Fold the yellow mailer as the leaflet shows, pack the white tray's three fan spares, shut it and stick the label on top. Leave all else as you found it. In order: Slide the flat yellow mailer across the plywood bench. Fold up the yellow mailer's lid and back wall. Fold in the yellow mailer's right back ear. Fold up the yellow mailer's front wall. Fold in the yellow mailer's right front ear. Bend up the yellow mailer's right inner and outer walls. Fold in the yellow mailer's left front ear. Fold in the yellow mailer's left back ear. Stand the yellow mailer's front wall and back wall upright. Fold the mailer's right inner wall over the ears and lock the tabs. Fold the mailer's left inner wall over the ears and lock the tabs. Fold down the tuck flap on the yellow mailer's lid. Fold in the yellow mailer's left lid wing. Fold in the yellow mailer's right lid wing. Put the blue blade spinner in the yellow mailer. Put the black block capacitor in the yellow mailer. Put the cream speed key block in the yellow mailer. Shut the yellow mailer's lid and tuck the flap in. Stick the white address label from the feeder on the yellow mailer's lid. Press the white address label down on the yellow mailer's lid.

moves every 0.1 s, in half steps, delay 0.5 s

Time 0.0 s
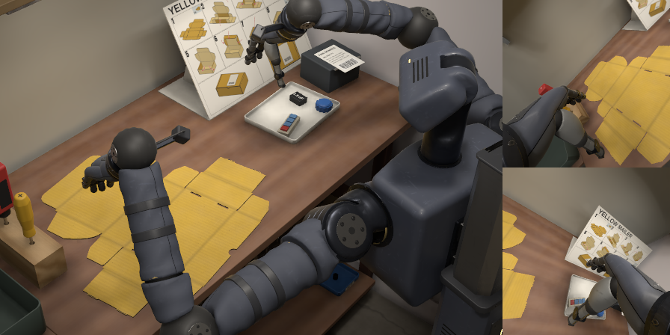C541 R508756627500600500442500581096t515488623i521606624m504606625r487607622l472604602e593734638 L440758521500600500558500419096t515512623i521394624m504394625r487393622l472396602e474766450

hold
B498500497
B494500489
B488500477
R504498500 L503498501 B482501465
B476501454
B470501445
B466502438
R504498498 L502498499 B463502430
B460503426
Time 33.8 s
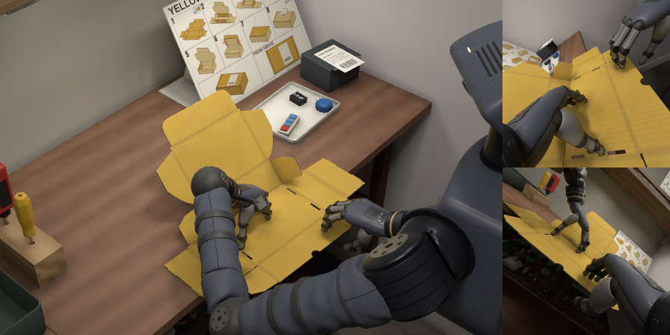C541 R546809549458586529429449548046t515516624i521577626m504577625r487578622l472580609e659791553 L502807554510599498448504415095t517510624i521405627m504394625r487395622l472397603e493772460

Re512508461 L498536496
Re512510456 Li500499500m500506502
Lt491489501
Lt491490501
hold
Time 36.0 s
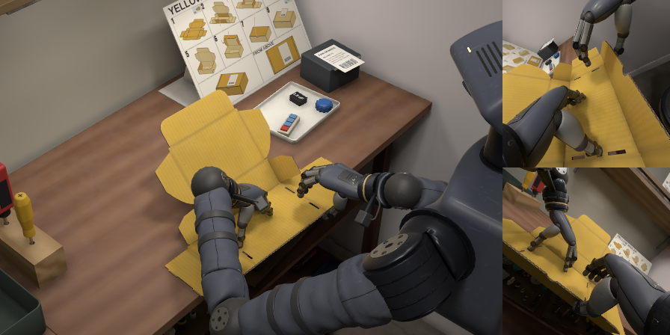C541 R533795562460587529429451551053t515509625i521577626m504577625r487578622l472580609e642796555 L502807554510599498448504415096t513509623i521396625m503395625r487395622l472397603e493772460

R568518540479484497500t498500500 Lt499496501
R547512551479486497500t498498500
R506502553480490496500t498496501
R465492548481492493500t498496500
R439490534481492489500t499496500 Lt500495501m502506503
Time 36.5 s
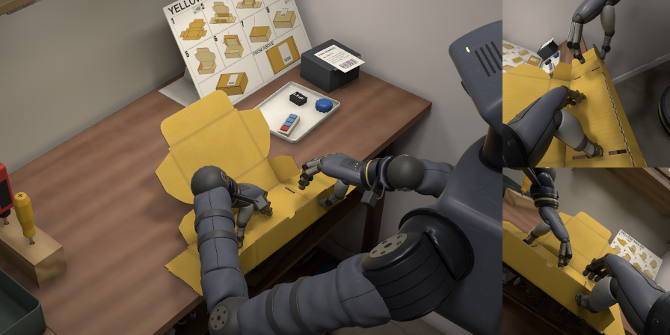C541 R537796568457589516426455551038t517524624i521577626m504577625r487578622l472580609e652789563 L502807554510599498448504415096t513510622i521396625m504395625r487395622l472397603e493772460

R430492516480492485500
R435492489481492483500t500499500
R445494464485492478500t501501500e410512521
R461500448489494477500
R473510440490496480500t502502500
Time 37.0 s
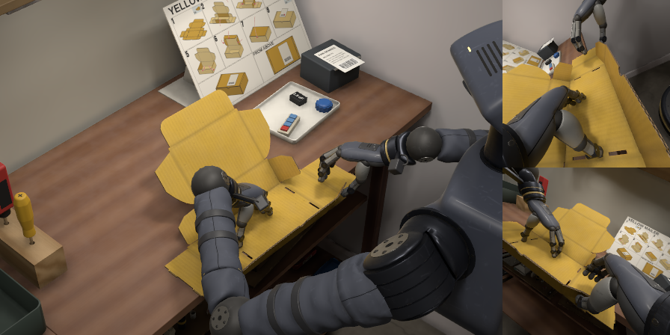C541 R545797579459591495419467549043t514519624i521577626m504577625r487578622l472580609e664772579 L502807554510600498448504415096t513511622i521396625m504396625r487395622l472397603e493772460

R487520437495496485500t503502500
R499526443501494488500
R491506482507490501500 Lm501506501
R475476530511488514500t502499501 Lt500496501
R473460564515486522500
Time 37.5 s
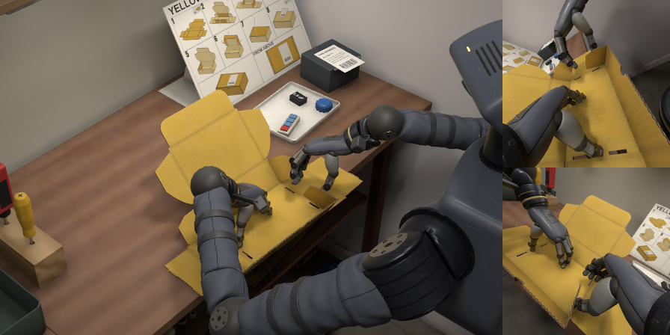C541 R531795572478595478412490546046t513516624i521577626m504577625r487578622l472580609e638775586 L502807554510599499448504415096t514510622i521396625m504396626r487395622l472397603e493772459

R484462572514484524500t500499500
R508472576510482524500
R534486575507480523500
R560502560505480520500 Lt501496501
R576516539503478516500
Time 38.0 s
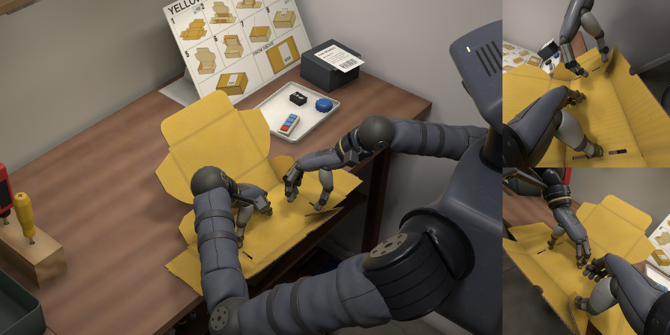C541 R528796566480596480409490540044t515518624i521577626m504577625r487578622l472580609e635776585 L502807554510599498448504415096t514510622i521396625m504395625r487395622l472397603e493772460

R579530515502480514500
R574536502502484513500
R570538493501486511500
R557536495503488510500e547464486
R544536499505488511500e539508470
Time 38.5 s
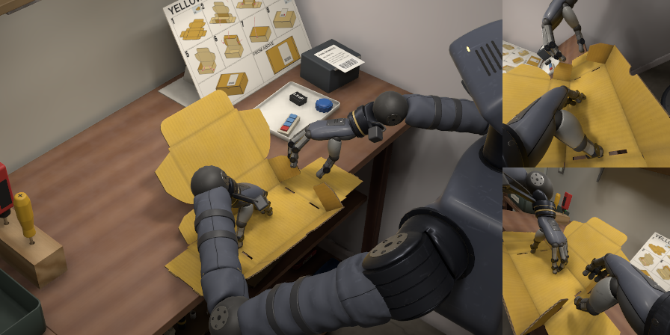C541 R534789584464592484408467522045t516517624i521577626m504577625r487578622l472580609e652763591 L502807554510599498448504415096t514511622i521396625m504396625r487395622l472397603e493772460

R538534500505488511500e538540455
R535538503504488513500e537564438
R528552511510488522500
R513556523514488529500 Lt502496501
R485540534515490531500
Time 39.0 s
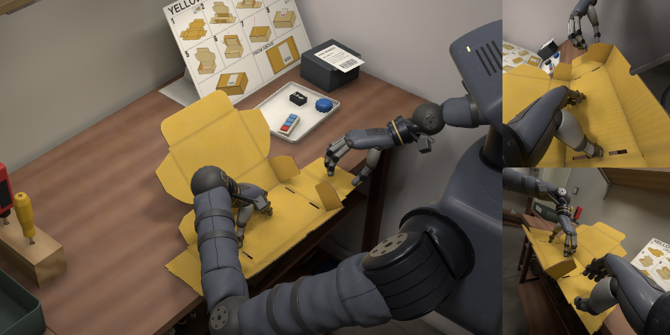C541 R553797584456588481410456507045t516517624i521577626m504577625r487578622l472580609e672746590 L502807554510599498448504415096t514510622i521396625m504396625r487395622l472397603e493772460

R466518534513492527500 Lm502506503
R470506521510494515500
L503536492494502496500
Lm501506502
hold
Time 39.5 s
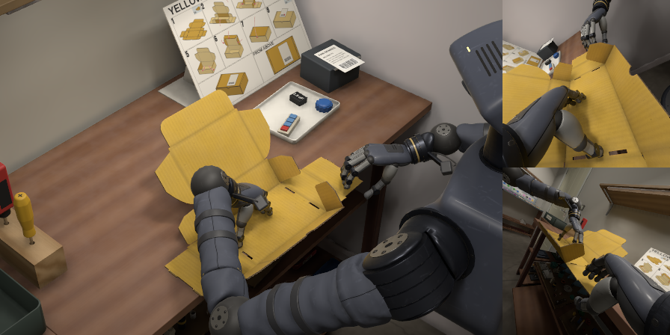C541 R561808586443580482419441494045t516517624i521577626m504577625r487578622l472580609e678766571 L502807554510599498448504415096t514510622i521396625m504396625r487395622l472397603e493772460

hold
hold
Lt502496501
R498502501 Lm501505501
hold
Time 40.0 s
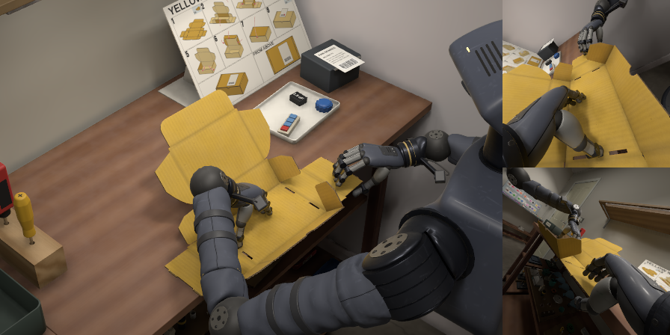C541 R557810590434573484428432487045t516517624i521577626m504577625r487578622l472580609e671777566 L502807554510599499448504415096t514510622i521396625m504396626r487395622l472397603e493772460

hold
hold
Lt503496501
hold
hold
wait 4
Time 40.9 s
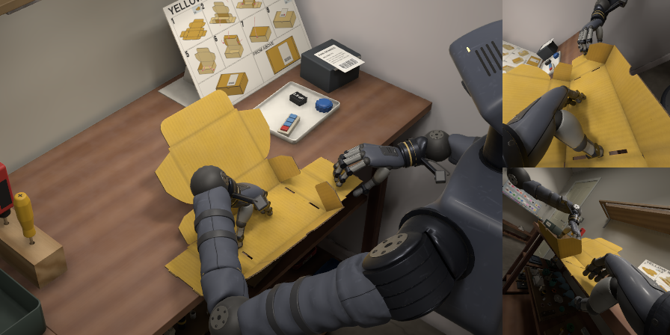C541 R557810590434573485428432487045t516517624i521577626m504577625r487578622l472580609e672777566 L502807554510599498447504415096t514510622i521396625m504396625r487395622l472397603e493772460

Lm501505502
hold
Lt504496501
hold
hold
hold
hold
L503536492
hold
hold
hold
hold
Lt504496501
hold
hold
Lt505496501
hold
hold
hold
hold
Lm500505502
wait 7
R492472506502498499500 Lt505497501
R487442511504496500500e507468532 Lm501505502
R485428505503494501500e508462539
R484430494501492502500t498500500e504466536
R480434485499488503500t497501500e499472534
R474438479499486503500e489476532
R468444471499486503500t498502500e481484529
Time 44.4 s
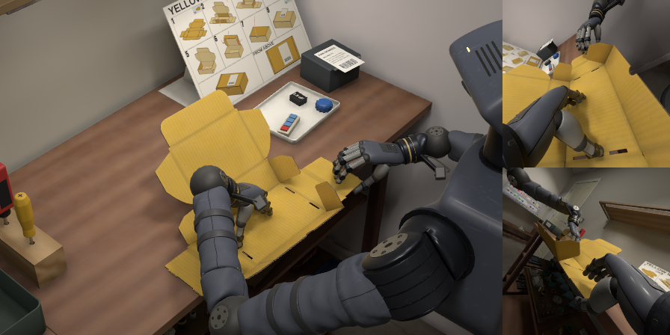C541 R556806591434574485428432485046t516516624i521577626m504577625r487578622l472580609e672776567 L502807554510599498447504415096t515510622i521396625m504396625r487395622l472397603e493772460

R463448465499486503500t499503500 Lt505496501
R458456460497484504500
R455464457497482504500
R451474455497482504500t501503500
R450482451495482504500
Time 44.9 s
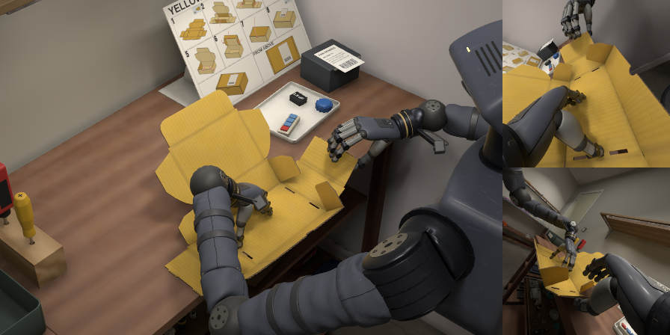C541 R551788587434572479431431478048t515514625i521577626m504577625r487578622l472580609e672768576 L502807554510599498447504415096t515511622i521396625m504396625r487395622l472397603e493772460

R449494449496480506500t501503499
R449508449498480505500
R451526453497482504500t501503499e441530497
R460532464498488501500t502502500e454522496 Lm500504502
R496508502502494495500
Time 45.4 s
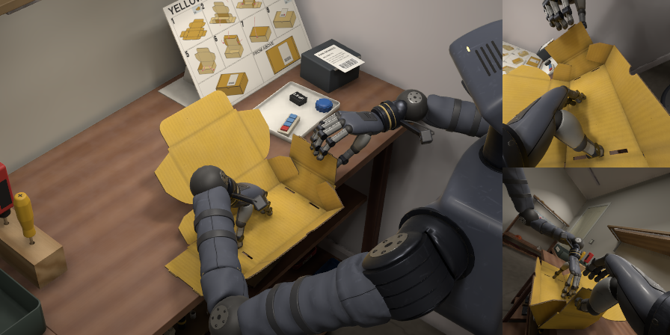C541 R541778575436570468437429469047t514516625i521577626m504577625r487578622l472580609e662768583 L502807554510599498447504415096t515510622i521396625m504396625r487395622l472397603e493772460

R530474539506498490500
R542454555512500483500t501498501
R535448554515500480500
R523452549516500474500t500499500 Lm501504501
R514460542516500474500
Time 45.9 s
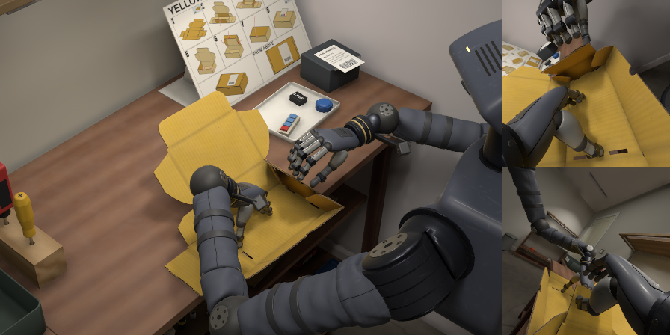C541 R530781563440568457445426461043t514519624i521577626m504577625r487578622l472580609e647776583 L502807554510599498447504415096t515510622i521396625m504396625r487395622l472397603e493772460

R506478526510500484500
R501494511504500494500
hold
hold
hold
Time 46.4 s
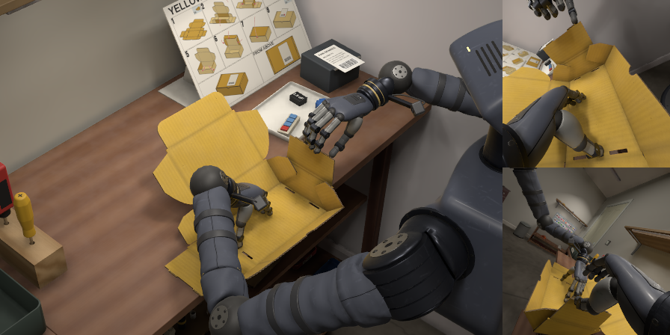C541 R540769576453582467433443452045t516517624i521577626m504577625r487578622l472580609e652761592 L502807554510599498447504415096t515510622i521396625m504396625r487395622l472397603e493772460

hold
hold
hold
Lm500504502
Lt506496501
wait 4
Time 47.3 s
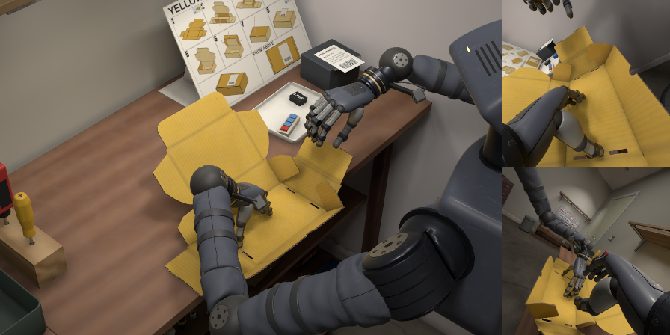C541 R541767578457585470431448451045t516517624i521577626m504577625r487578622l472580609e652757595 L502807554510599498447504415096t515510622i521396625m504396625r487395622l472397603e493772460

hold
hold
hold
hold
hold
Lm501504502
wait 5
Rt499496501i500504501m500502501r500499500
Rt499488501i501513501m501509501r500485494l501493499
Rt500479500i502522500m501519501r501467476l504474492
Rt500477498i502522498m502524500r502466457l507460471 Lt505497501
Rt500483498i502512498m502519499r503480455l505469457 Lm500504502
Ri501506498r501495471l502487464
Rl500500480
Rl500500495
Rr500500498l501500498 Lt505496501
Rr500500499l501500498
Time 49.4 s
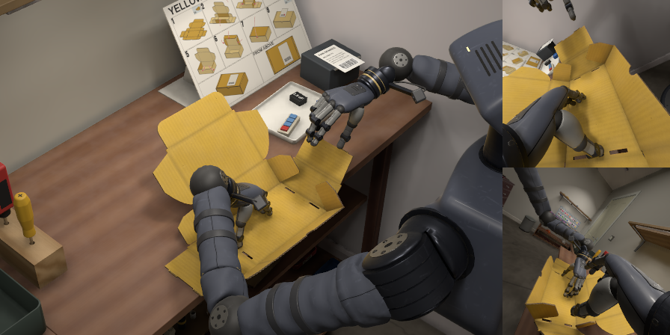C541 R541767578457585470431448451086t515497625i523600626m505596627r489545596l477551598e652757595 L501807554510599498447504415096t515510622i521396625m504395625r487395622l472397603e493772460

Rl501501499
Rl500501499
R488504499501500497500t500512501i500487501m500492500 L501514493t501483503i500508500m500509500r500508500l500505502
R477506493505502493500t500516501i500484501m500488500 L498472496t500480502i500512500m500512500r500512500l500507504
R470508488507502488500t500514501i500486501m500488500 L493430499496496497500i500512500r500512500
R471506485509502487500t500512500i500487500m500488500 L490402498499488498500t499491500i500512500m500512500r500512500l501507503
R472506484509502487500t500513500i500488500m500488500 L490418485499478498500t500493500i500513500m500512500r500512500l501508503
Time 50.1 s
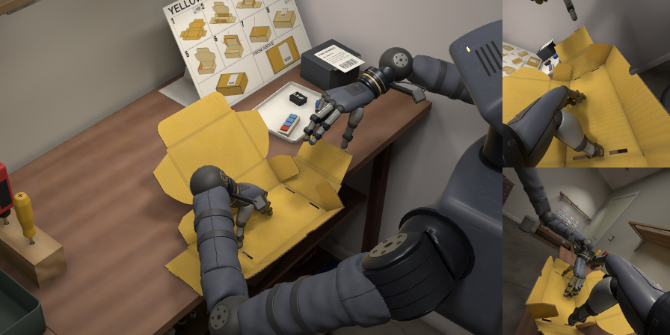C541 R541767578457585470431448451096t515488623i524606624m507606625r490540566l479538560e652757595 L502807554510599498447504415096t515510622i521396625m504396625r487395622l472397603e493772460

R470508483510502489500t500511500i500490500m500488500 L490446476501470497500t500493500i500512500m500512500r500512500l500508502
R468510484509502487500t500504500m500490500 L490470469501466497500t500493500i500506500m500512500r500511500l500514501
R471510485509500487500t500502500m500495500 L489482468502464499500t500499500i500505500m500505500r500505500l500512500
R471508485509500487500t500502500i500498500 L491486467502462499500t500498500m500504500r500504500l500505500
R471508485510502489500t501514498i499493499m500494498r500501498l500500498 L491486469501462497500t500497500i500503500m500502500l500502500
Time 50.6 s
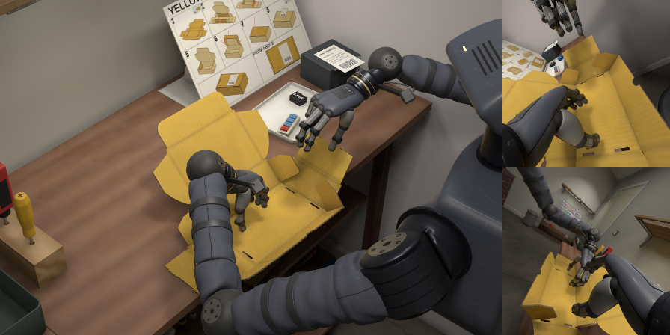C541 R535769576464589474426455449068t515506625i524587626m507591625r490540566l479539560e645757597 L500795554512599496450503413066t515491625i521411625m504409625r488410622l472405607e490768460

R471508485510502489500t500503500i500498500m500497500r500501500l500500499 L493488468501464497500t501487498i500506499m500505499
R471508485509502487500t500498500i500502500m500500501 L491488467502464499500t500498500i500501500m500501500l500502500
R473518486506502490500m500503501r500500501l500500501 L492494464505466496500
R476534487 L493506457510470489500
R480546490i500501500e489516492 L494514452515474486500
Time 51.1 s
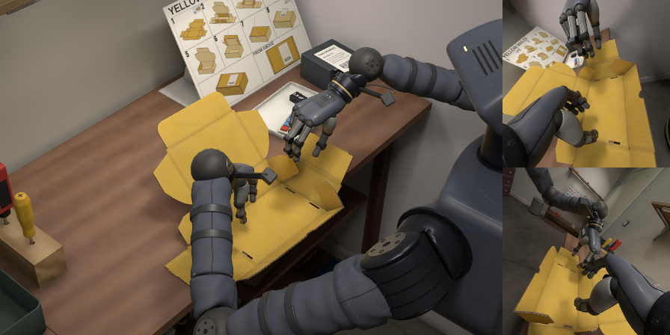C541 R528771572475595482421469447046t515516625i524576626m506578625r490540566l479539560e633756599 L498786546513599502480504402045t515484625i521424625m504424625r488424622l473422609e488768449

R480550492499500503500t500499500e493518490 L494514450517474485500
R483552493 L494514450517474485500
R486552494 L494516452517474485500
R491552495 L494516452516474483500
R495554498 L494516450516474483500
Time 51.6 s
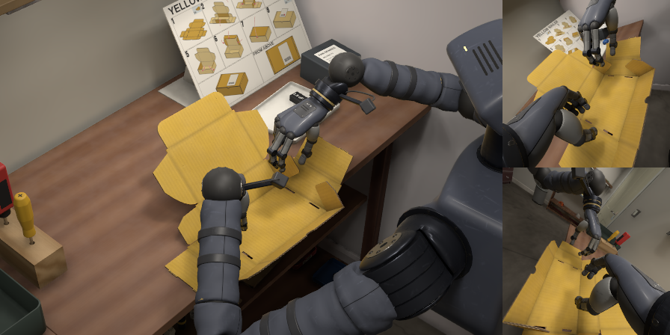C541 R521776569483598489418480446044t515518624i523576625m507577626r490541566l478539559e622756599 L495784537516598511512509401039t515480625i521426625m504426625r488425622l473423609e490771435

R498554501 L495516449517474485500
R500554500 L497518448515474486500e548490421
R502550499 L498530450515474486500e554490427
R500544500 L500548453515476486500e563500438
R500536500 L507562472511484490500
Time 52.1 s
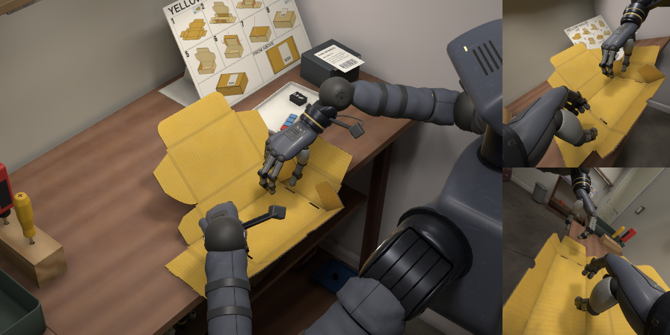C541 R516789567482598488418479446045t515517624i523576625m506577626r490541566l478539560e620762596 L494788525525592531537520410039t515480625i521426625m504426625r488425622l473423609e499774412

R500528500 L513568500505492496500
R501522502 L520554528
R501528502 L527526547
R500530500 L522504545
hold
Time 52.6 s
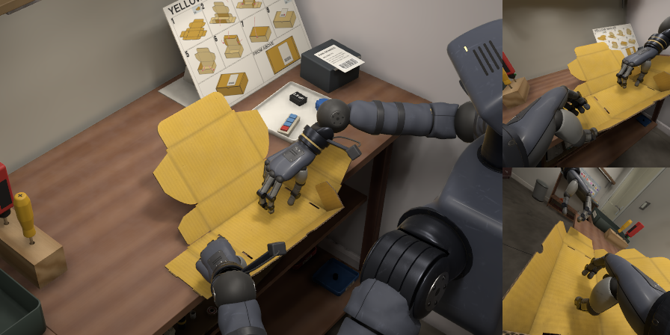C541 R516804567482598488418478446045t515517624i523576625m506577626r490541566l478539560e622768592 L493796511527581552562527426039t515480625i521426625m504426625r488425622l473423609e516774390

R499530498 L497500508
Rt499497502
Rt498497502 L496502502
Rt498496502
hold
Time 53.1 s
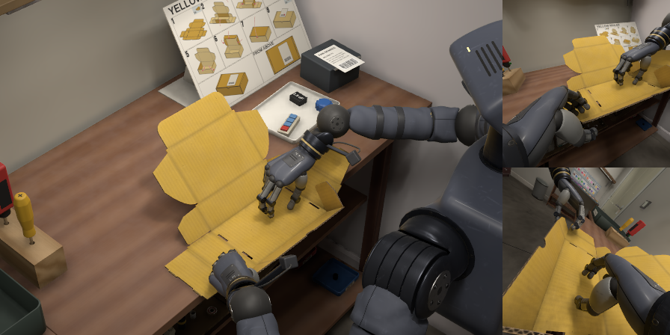C541 R516806567482598489418479446043t516519623i523576625m506577626r490541566l478539560e621768592 L499804518527580553563527428039t515480625i521426625m504426625r488425622l473423609e521783398

L495504503
Rt497495501
hold
hold
L479488521
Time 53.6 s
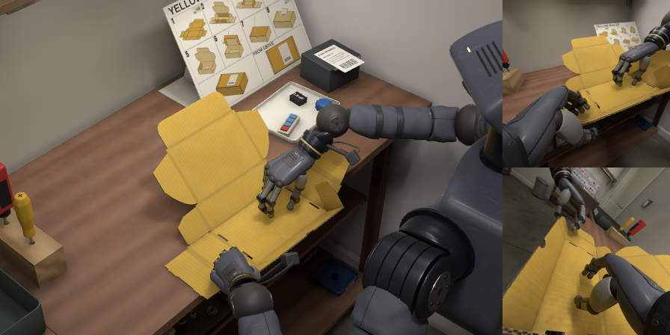C541 R516805567483598489418480446043t516519624i523576625m506577626r490541566l478539560e621768592 L499804519527580553563527428039t515480625i521426625m504426625r488425622l473423609e521784399

Rt497495500 L463476538
Rt497494500 L456470548499500498500
L460470550
L476474556
L494480561498500501500t500497499
L516486557493504499500
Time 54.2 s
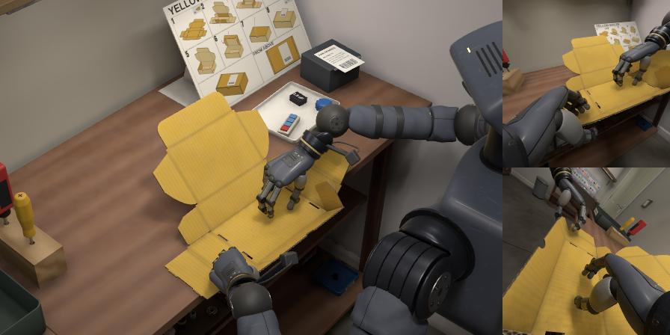C541 R516805567483598490418480446044t515518625i523576625m506577626r490541566l478539560e621768592 L498803520527580553564527428039t515480625i521426625m504426625r488425622l473423609e520784400

L533492546487508500500t501497499
L536498534478512500500t501497500
Rt497494501 L532504525470514499500t502498500
L532510520470514501500
L541514516471514505500
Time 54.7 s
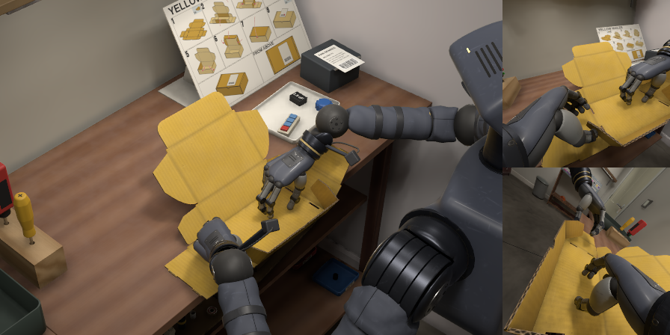C541 R516805567483598490418480446045t515517624i523576625m506577626r490541566l478539560e621768592 L491796533527581553563526427042t514483625i521426625m504426625r488425622l473423609e512787416

L550522507477510511500
L547522502485506514500t502501501
Rt496494502 L504502513496498506500
L453476527506492499500t502502501
Rt496493501 L424468528510488493500
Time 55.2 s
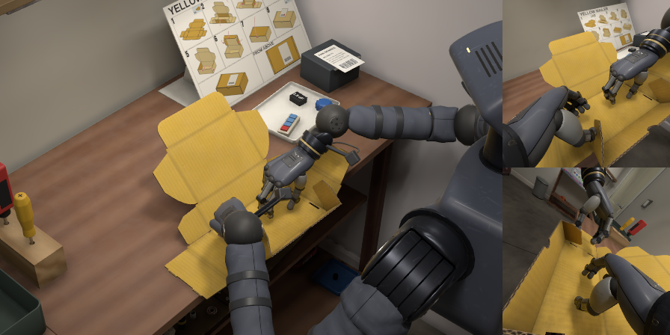C541 R516805567483598489418480446045t515517624i523576625m506577626r490541566l478539560e621768592 L502796541531590529554509416038t514479624i521426625m504426625r488425622l473423609e505786433

L416476519510488489500t500501500
L410490501507488483500t499500500
L408500489504488480500
Rt497493500 L414508479493488477500
L422514476483486475500
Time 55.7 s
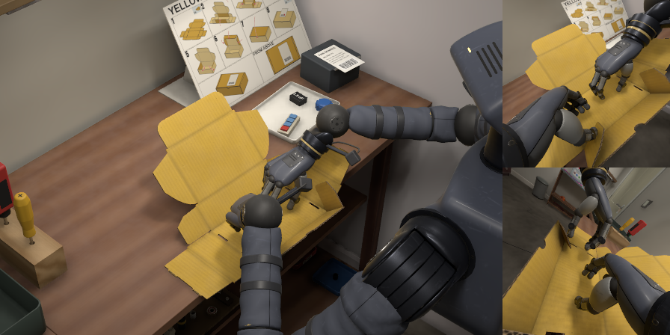C541 R516805567482598489418480446044t515518625i523576625m506577626r490541566l478539560e621768592 L505796543526594523553506415039t516480625i521426625m504426625r488425622l473423609e505786438

Rt497493500 L426516476479486475500
L427518478477486476500
L423524488478488477500
L424534503481490480500
L442540528489494490500
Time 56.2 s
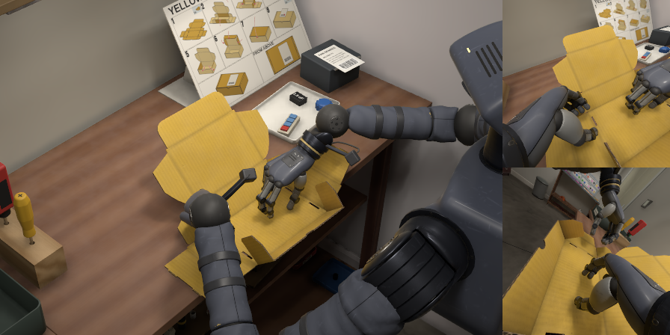C541 R516805567483598490418480447045t515517625i523576625m506577626r490541566l478539560e621768592 L483793542537588529562500422039t516480625i521426625m504426625r488425622l473423609e499782437

L468540549
L508528554498498501500
L538510542
Rt496493501 L545484511
L541468484501500502500
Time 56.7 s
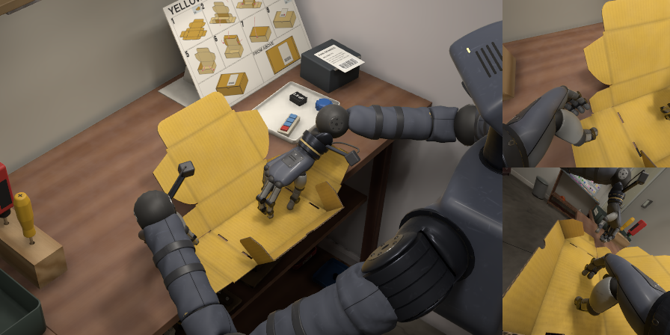C541 R516805567483598490418480446045t515517624i523576625m506577626r490541566l478539560e621768592 L464798537553583518568472432039t516480625i521426625m504426625r488425622l473423609e492774444

L542464477500502509500
L550468485499504516500
L554478501497506526500
L552488515496506533500i501502500
L547498528492506535500
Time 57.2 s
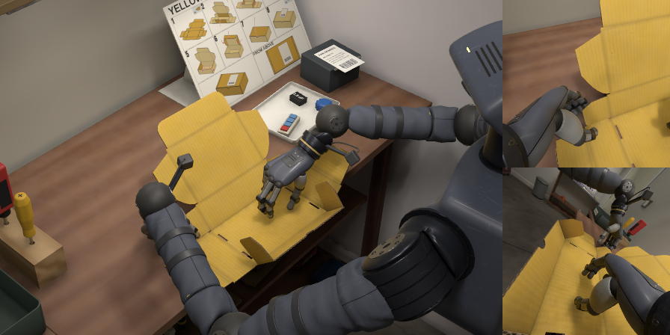C541 R516805567483598489418480447044t515517624i523576625m506577626r490541566l478539560e621768592 L467801546554583517568470434040t516480625i521426625m504426625r488425622l473423609e493775452

L542506537492506535500
L536516547492504535500i500502500
L531528554490504534500
L519538558487502528500
L508544554488500521500
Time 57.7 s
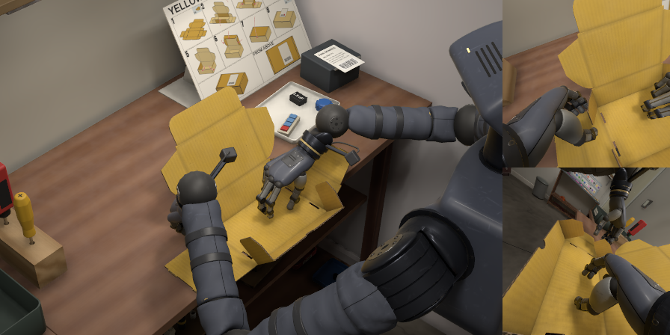C541 R516805567483598489418480446045t515517624i523576625m506577626r490541566l478539560e621768592 L480794543537592515571482432040t516480625i521424626m504426625r488425622l473423609e494777446

Rt497493500 L500530536493500512500i500499500
hold
Li500498500
hold
Li500498500
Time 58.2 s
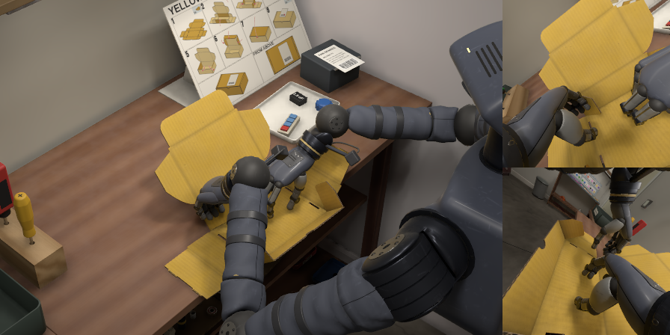C541 R516805567483598489418480446045t515517624i523576625m506577626r490541566l478539560e621768592 L488798554508600506572499430039t516480625i521427625m504426625r488425622l473423609e498778458

Rt497494501 L497502499501500497500i500498500
L503482483510500489500
L508460465521500479500i500498500
L502452459525500473500
L492458461521500470500i501500500
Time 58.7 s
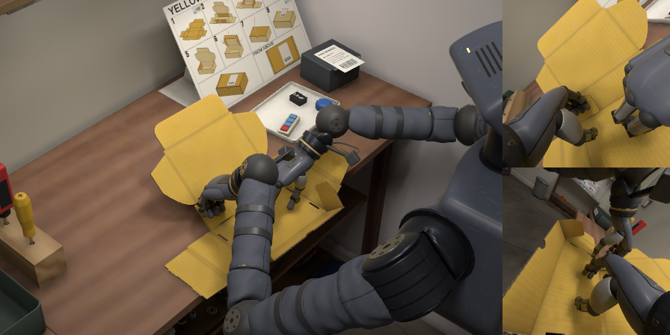C541 R516806567483598489418480446045t515517624i523576625m506577626r490541566l478539560e621768592 L488802558502600503572501430039t516480625i521427625m504426625r488425622l473423609e499778462

L483464468517498467500i500501500
L474470475517498465500
L469478477515498466500
Rt496494501 L464484475516498468500e495496462
L463492474516496468500e499500461
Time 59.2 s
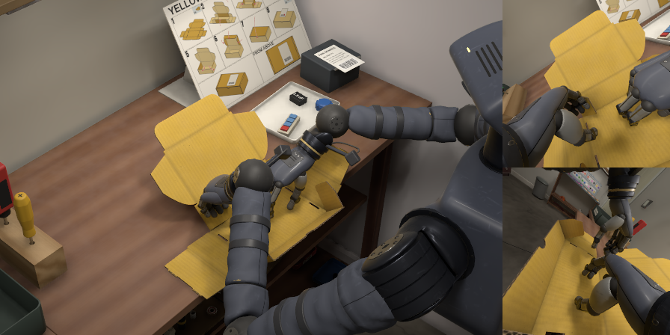C541 R516806567483598489418480446044t515517624i523576625m506577626r490541566l478539560e621768592 L490794552514598515572500430040t516480625i521425625m504426625r488425622l473423609e498779453

L463496474517494467500e504504462
L461502474517494467500
Rt497494501 L462504476515494466500
L464508482512494465500
L470512488510494466500
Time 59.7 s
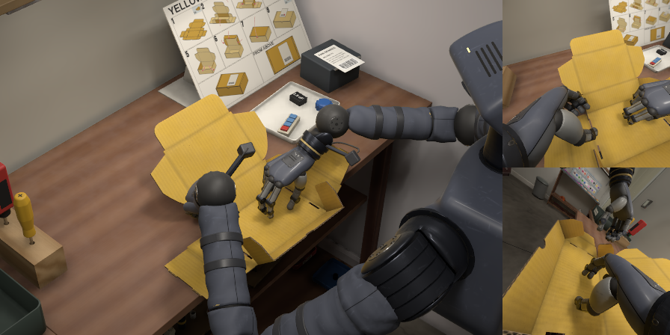C541 R516805567483598489418480446044t515517624i523576625m506577626r490541566l478539560e621768592 L486786545542586530571490431040t516480625i521426625m504426625r488425622l473423609e497779443

L477516498508494465500
L480518505505494464500
L481520511502496463500
L482520513502496463500
L480520514502494463500
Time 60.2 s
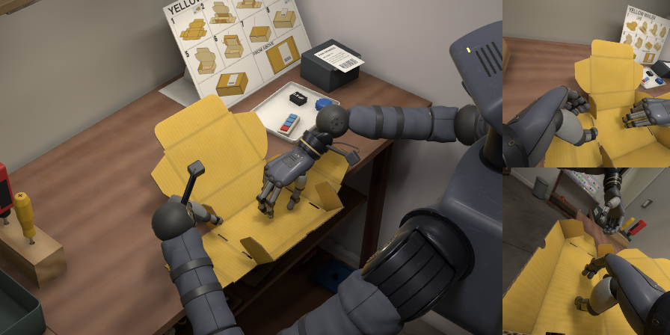C541 R516805567483598489418480446044t515517624i523576625m506577626r490541566l478539560e621768592 L477784538563564544570478432040t516480625i521426625m504426625r488425622l473423609e499781435

Rt497495501 L478520515502494463500
L477520513500496464500
L475518512500496464500
L473518513502494463500
L473516513501494466500
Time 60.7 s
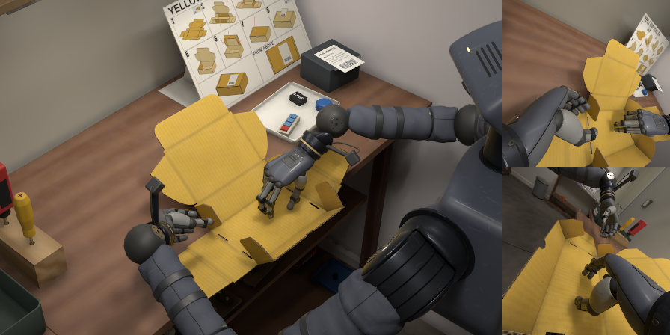C541 R516805567483598489418480446044t515517624i523576625m506577626r490541566l478539560e621768592 L473787538578538550563459434040t516480625i521426625m504426625r488425622l473423609e500782438

Rt497494501 L482512509500498478500
hold
hold
L497504504
hold
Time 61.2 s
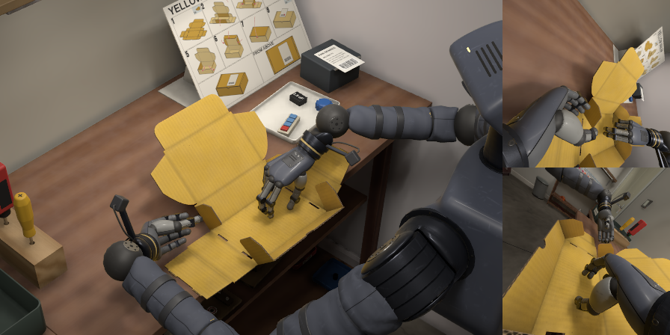C541 R516805567483598489418480446044t515518624i523576625m506577626r490541566l478539560e621768592 L468790541583509555549441435040t516480625i521426625m504426625r488425622l473423609e500782446

Lt499504500i500495501m500498500r500501500
Lt499513501i501485502m501490501r500514494l501506499
Lt499524500i502479501m501479501r501530476l504524491
Lt500526498i502476498m502473500r502531457l507538470
Lt501519497i502484497m502479499r499517455l505528459
Li501491498r501504473l501511466
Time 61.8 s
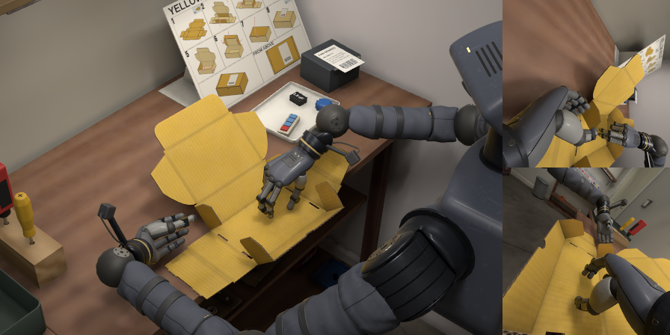C541 R516805567483598489418480446044t515518624i523576625m506577626r490541566l478539560e621768592 L466791542583501555544437436040t516480625i521426625m504426625r488425622l473423609e499781449

Lr501500492l500501483
Lr501500498l501499492
Lt499503499i498491496m498499500r501503494l502502495
Lt498513494i499489495r500501492l501500493
Lt498517492i500489495r500501493l500500494
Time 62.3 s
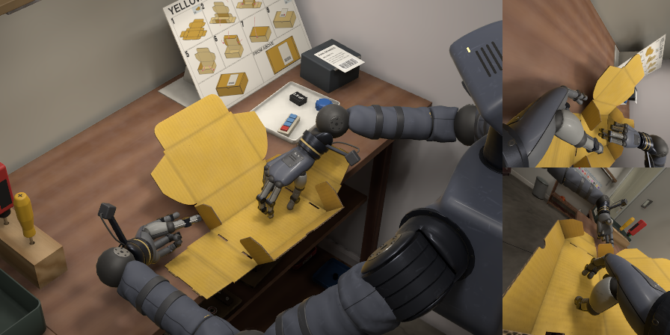C541 R516805567483598489418480446044t515518624i523576625m506577626r490541566l478539560e621768592 L466791542583501555544437436096t515509624i523396625m506398626r488460578l479461580e499781449

Lt499514493i501489494r500500494l500500496
Li501490494
Rt497493501 Lt500503498
hold
hold
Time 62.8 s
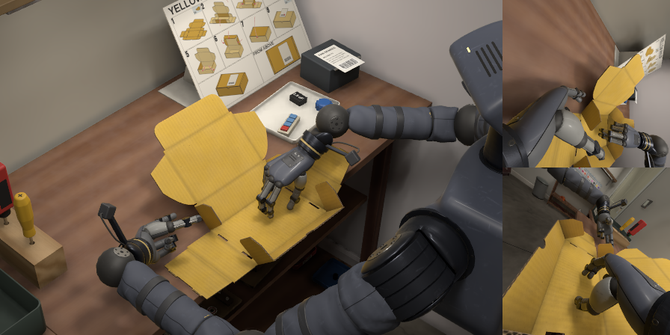C541 R516805567483598489418480446044t515518624i523576625m506577626r490541566l478539560e621768592 L466791542583501555544437436096t515517621i522387621m505394626r490462564l479462559e499781449

hold
hold
hold
hold
L495504504
hold
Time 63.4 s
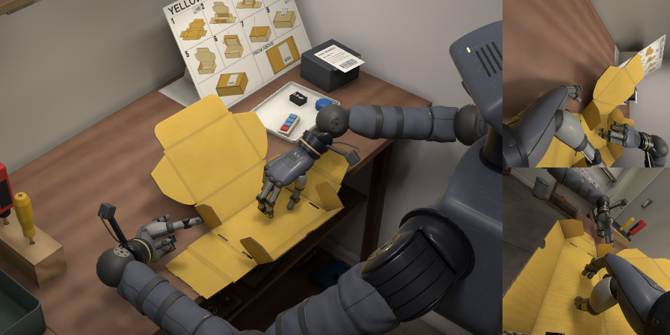C541 R516805567483598489418480446044t515517624i523576625m506577626r490541566l478539560e621768592 L466791542583501555544437436096t514531614i524374614m505394626r490462559l479462554e499781449

Rt498493501
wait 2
L511516532496504491500
L525524561492506484500
L532520567492506484500
L532512551
L532506542496500497500
R502524499t497493500 L532504538496500497500
R502488499 L519502526
